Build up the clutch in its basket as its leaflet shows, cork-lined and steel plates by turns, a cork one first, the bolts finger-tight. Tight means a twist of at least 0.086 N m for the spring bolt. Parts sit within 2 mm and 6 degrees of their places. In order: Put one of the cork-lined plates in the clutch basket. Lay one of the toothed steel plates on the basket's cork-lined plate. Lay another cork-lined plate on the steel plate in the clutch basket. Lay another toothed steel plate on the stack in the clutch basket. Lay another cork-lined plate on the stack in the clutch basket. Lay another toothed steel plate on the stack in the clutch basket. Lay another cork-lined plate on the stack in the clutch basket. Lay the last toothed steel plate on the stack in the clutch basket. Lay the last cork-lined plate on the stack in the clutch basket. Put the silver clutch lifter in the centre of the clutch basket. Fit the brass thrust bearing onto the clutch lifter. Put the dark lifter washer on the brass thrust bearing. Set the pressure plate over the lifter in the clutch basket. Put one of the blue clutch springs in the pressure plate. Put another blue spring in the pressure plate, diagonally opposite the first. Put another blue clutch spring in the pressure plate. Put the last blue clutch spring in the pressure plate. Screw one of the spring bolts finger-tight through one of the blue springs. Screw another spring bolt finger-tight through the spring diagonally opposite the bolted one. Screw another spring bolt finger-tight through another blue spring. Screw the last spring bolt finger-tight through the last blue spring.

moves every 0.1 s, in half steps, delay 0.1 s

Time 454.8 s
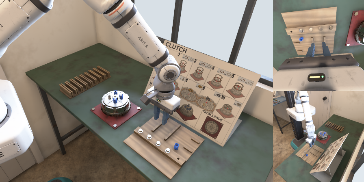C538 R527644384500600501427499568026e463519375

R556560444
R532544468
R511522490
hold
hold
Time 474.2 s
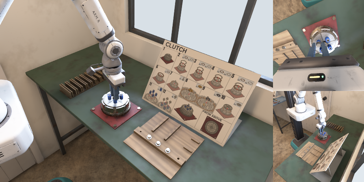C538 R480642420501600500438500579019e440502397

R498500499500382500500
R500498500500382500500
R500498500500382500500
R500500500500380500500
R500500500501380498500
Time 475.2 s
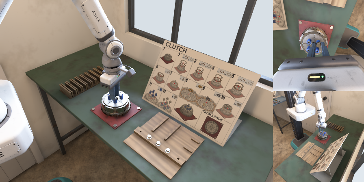C538 R480642420500600500458500409019e440502397

hold
hold
R500500500500500500500
hold
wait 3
R500500500500546500500
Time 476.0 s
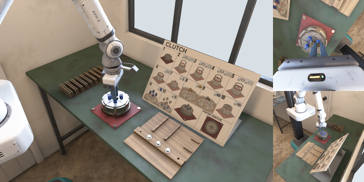C538 R480642420500600500475500403010e440502397

R500500500500592500500
R500500500500618500500
R500500500500618500500
R500500500500618500500
R500500500500618500500
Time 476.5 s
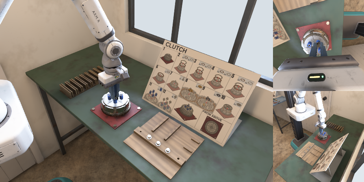C538 R479642419500600500418501443010e440502397

R500500500500620500500
R502500501500620500500
R502500501500618500500
R502500501500618500500
R502500501500618500500
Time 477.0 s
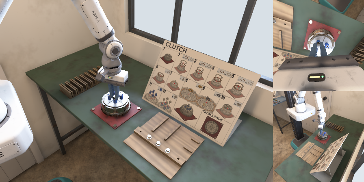C538 R479642419501600500410500543010e440502397

R502500501500620500500
R502500501500620500500
R503500499500618500500
R503500499500618500500
R503500499500618500500
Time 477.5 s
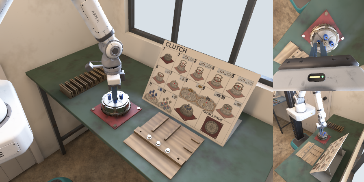C538 R479642420501600500491500600010e439502397

R503500499500618500500
R503500499500620500500
R503500499500620500500
R503500499500618500500
R501500498500618500500
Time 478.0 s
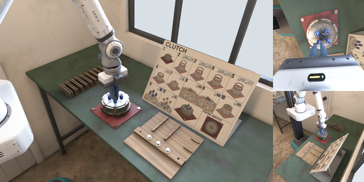C538 R479642420501600500582499558010e440502397

R501500498500620500500
R501500498500620500500
R501500498500614500500
R501500498499598502500
R501500498499576502510
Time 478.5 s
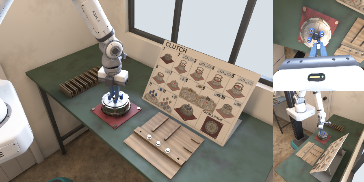C538 R479642420501600501591499459010e440502397

R501500498500542500509
R501500498500516500500
hold
hold
hold
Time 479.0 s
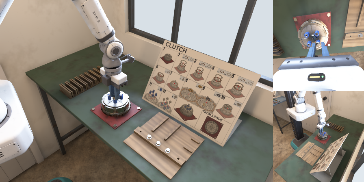C538 R480642420500600501571500430019e440502397

hold
R498498499500454500500
R500498500500406500500
R500500500500382500500
R500500500500382500500
R500500500501382498500
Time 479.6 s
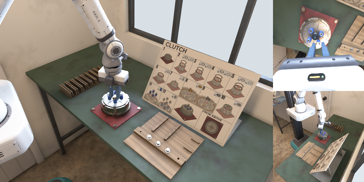C538 R480642420500600500597500474019e440502397

R500500500501382498500
R498500499500382500500
R500500500500382500500
R500498500500380500500
R500498500500380500500
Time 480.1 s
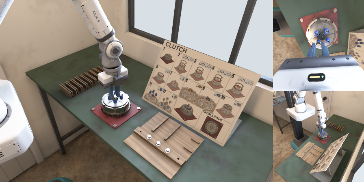C538 R480642420501600500571499570019e440502397

R498500499500382500500
R500500500500382500500
R500500500500382500500
R500500500500382500500
R500500500500382500500
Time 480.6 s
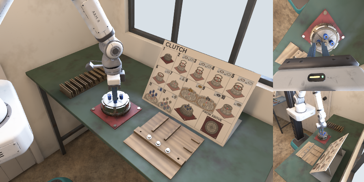C538 R480642420501600501485500599019e440502397

R500500500500380500500
R500500500500380500500
R500500500500382500500
R500498500500382500500
R500498500501382498500
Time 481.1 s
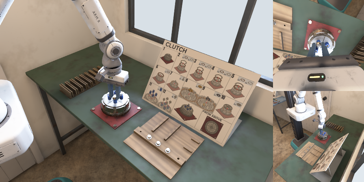C538 R480642420500600501407500537019e440502397

R500500500501380498500
R498500499500380500500
R500500500500382500500
R500500500500386500500
R501500498500402500500
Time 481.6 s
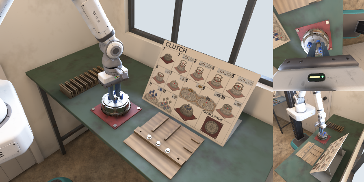C538 R479642420500600500428500431019e440502397

R500500500500424500480
R500500500501458498500
R500500500501484498500
R500498500
hold
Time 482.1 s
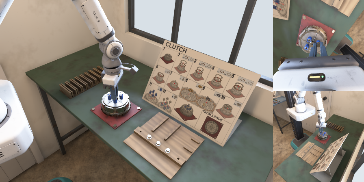C538 R480642420501600500476501403011e440502397

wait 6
R500496500
hold
hold
R500496500500546500500
R500496500500592500500
R500496500500618500500
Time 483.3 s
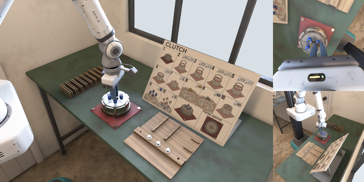C538 R480642420501600500456501410010e440502397

R500496500500618500500
R500496500500618500500
R500496500500618500500
R500496500500620500500
R502496501500620500500
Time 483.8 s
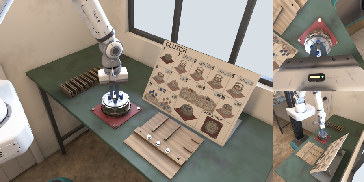C538 R479642419501600500400501492010e440502397

R502496501500618500500
R502496501500618500500
R502496501500618500500
R502496501500620500500
R502496501501620498500
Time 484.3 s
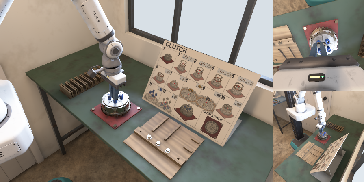C538 R479642420500600500434500576010e440502397

R502496501501618498500
R503496499500618500500
R503496499500618500500
R503496499500620500500
R503496499501620498500
